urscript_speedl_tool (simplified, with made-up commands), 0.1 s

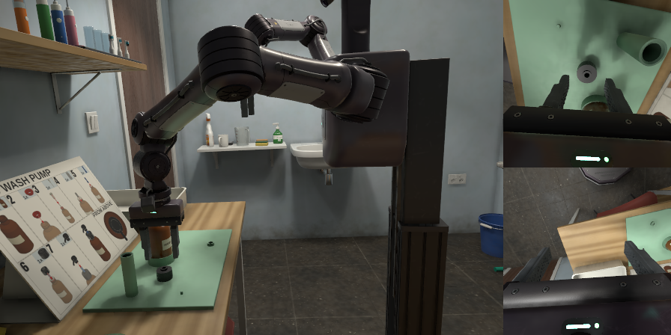R -14 53 1157, 0 100 0, -18 0 -98, 110. L -224 341 717, 0 100 0, -100 0 -3, 52. Base. Camera 415, -1 21 98, 100 5 0

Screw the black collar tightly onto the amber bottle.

right: speedl(in_tool([0.005, 0.000, -0.002, 0.00, 0.00, 0.00]), a=5)
right: rq_move(0)
left: speedl(in_tool([0.000, 0.000, 0.000, 0.00, 0.00, 0.00]), a=5)
left: rq_move(133)
set_base([0.000, 0.000, 0.00])
